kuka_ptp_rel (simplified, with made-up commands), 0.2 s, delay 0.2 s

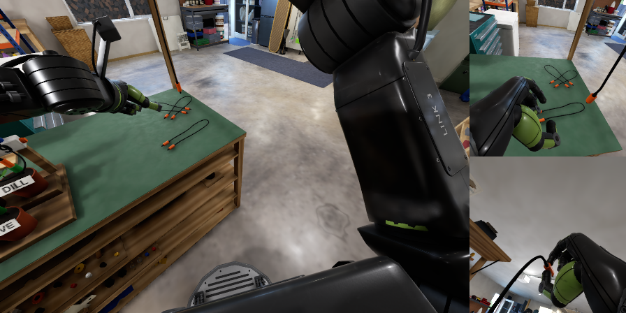R joints 124 -1 -76 42 -4 -42 79, 660 0 734, 100 0 0, 0 0 100, 2, tips 18 34 106, 18 57 108, 7 45 62, -10 43 56, -22 42 51. L joints 121 46 -104 118 59 -69 136, 543 122 262, 44 -54 -71, -77 -63 0, 20, tips 17 -22 107, 17 -72 107, 6 -43 74, -10 -40 66, -21 -39 59. Torso joints 374. Base. Camera 100 -15 491, 65 -14 -74, -21 -98 0

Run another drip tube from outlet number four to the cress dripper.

R: GRIP(0.0)
L: GRIP(20.4)
